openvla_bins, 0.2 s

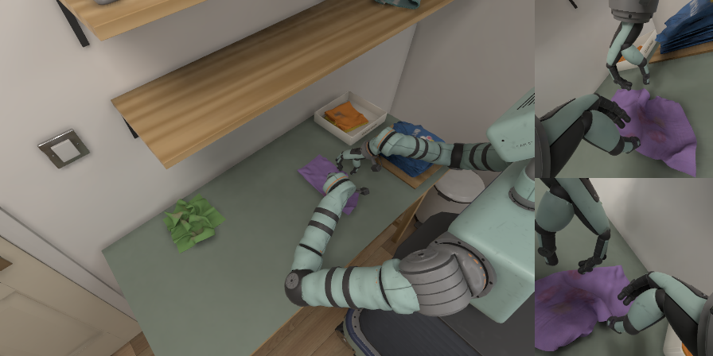R 288 -29 1111, 0 64 77, -86 -38 33, 31, tips 13 18 105, 18 61 105, 3 61 105. L 237 44 1062, 20 54 81, 16 80 -58, 26, tips 13 -20 105, 18 -59 105, 3 -59 105. Base. Camera 1720, -7 -62 -78

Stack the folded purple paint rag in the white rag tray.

120 115 138 125 125 129 97 128 128 128 128 128 128 128 128 128 116 112 139 127 126 127 83 128 128 128 128 128 128 128 128 128 128 128 128
